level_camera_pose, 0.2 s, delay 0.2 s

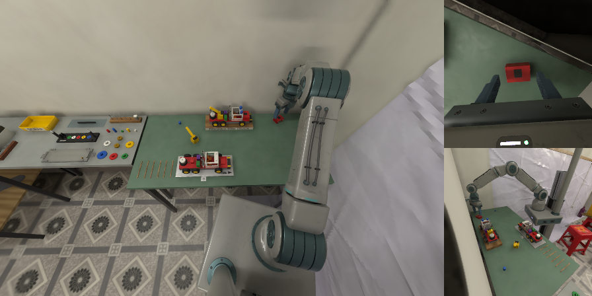R 340 623 637, -1 100 0, 87 1 50, 66. Base. Camera 675, 1 84 54, 100 -1 0
R585656409499600500587501550066 B500500500

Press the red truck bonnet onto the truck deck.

R585657409500600500587500550066
